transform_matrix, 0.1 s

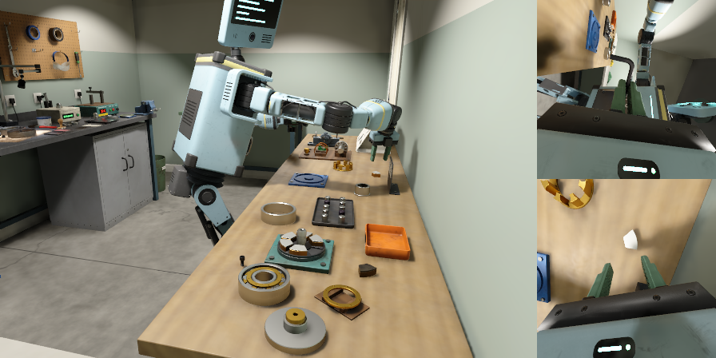R 589 -355 96, 7 26 -96, 98 -22 1, 50. L 418 118 183, -36 -93 0, 1 0 100, 6. Base. Camera -472 -1582 478, 38 87 -30, 92 -40 0
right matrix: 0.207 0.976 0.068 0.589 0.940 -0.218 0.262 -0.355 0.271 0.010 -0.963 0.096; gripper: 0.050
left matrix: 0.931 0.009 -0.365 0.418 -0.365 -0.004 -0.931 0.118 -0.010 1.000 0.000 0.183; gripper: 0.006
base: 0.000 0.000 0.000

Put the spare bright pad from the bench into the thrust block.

right matrix: 0.199 0.978 0.066 0.591 0.942 -0.209 0.263 -0.352 0.271 0.010 -0.963 0.092; gripper: 0.046
left matrix: 0.931 0.008 -0.364 0.418 -0.364 -0.003 -0.931 0.118 -0.009 1.000 0.000 0.183; gripper: 0.000
